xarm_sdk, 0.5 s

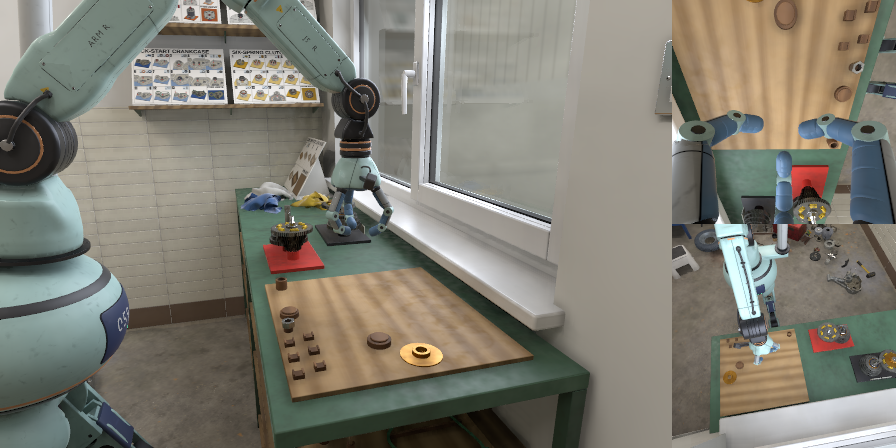R 503 26 170, 0 1 -100, -86 52 0, 41, tips 0 -33 137, 23 13 132, -22 13 132. Base. Camera 257 -753 403, 25 93 -26, 97 -26 -2
arm.set_servo_cartesian([502.8, 25.8, 169.9, 179.9, 0.4, -121.2])
arm.set_gripper_position(245)
arm.move_thumb(0.0, -33.4, 137.4)
arm.move_index(22.6, 12.7, 131.8)
arm.move_middle(-22.5, 13.2, 131.6)
base.move(0.0, 0.0, 0.0)

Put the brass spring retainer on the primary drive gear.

arm.set_servo_cartesian([535.0, -116.2, 146.7, 179.8, 0.2, -147.0])
arm.set_gripper_position(192)
arm.move_thumb(0.0, -27.6, 131.9)
arm.move_index(24.5, 13.5, 132.4)
arm.move_middle(-24.7, 14.0, 132.2)
base.move(0.0, 0.2, 0.0)
